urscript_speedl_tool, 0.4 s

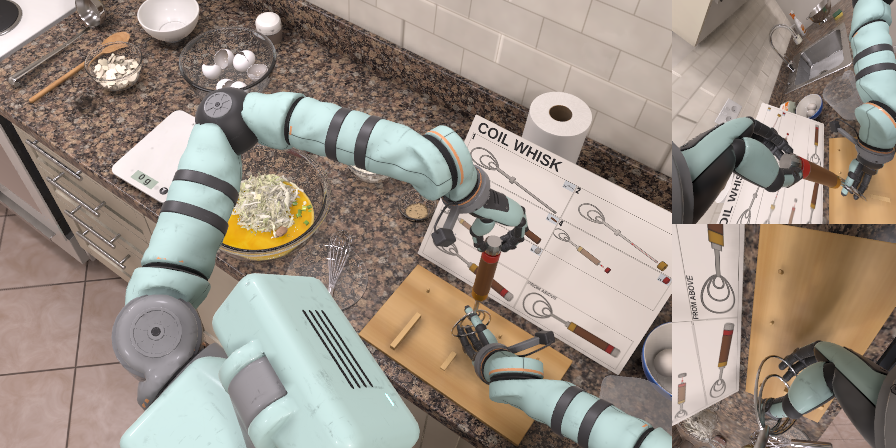R 199 1114 587, -31 11 94, 4 99 -11, 42, tips 14 14 105, 19 72 106, 4 64 107. L 203 860 575, -1 100 1, -100 -1 -9, 19, tips 13 -24 104, 18 -55 105, 4 -56 105. Base. Camera 1197, -2 81 58, 100 2 0

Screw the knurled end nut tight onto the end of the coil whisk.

speedl(in_tool([0.000, 0.000, 0.000, 0.00, 0.00, 0.00]), a=5) # right
rq_move(171) # right
set_thumb([0.000, 0.000, 0.000]) # right
set_index([0.000, 0.000, 0.000]) # right
set_middle([0.000, 0.000, 0.000]) # right
speedl(in_tool([-0.004, 0.003, 0.002, -0.01, 0.00, 2.05]), a=5) # left
rq_move(243) # left
set_thumb([0.000, 0.000, 0.000]) # left
set_index([0.000, 0.000, 0.000]) # left
set_middle([0.000, 0.000, 0.000]) # left
set_base([0.000, 0.000, 0.000])
